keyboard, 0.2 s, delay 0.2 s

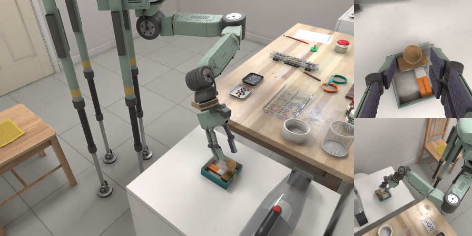R 148 636 603, 34 79 -52, -84 0 -54, 47. Camera 738, -1 64 77, 100 1 0

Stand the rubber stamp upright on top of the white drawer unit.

> d4 f9 s6 x20
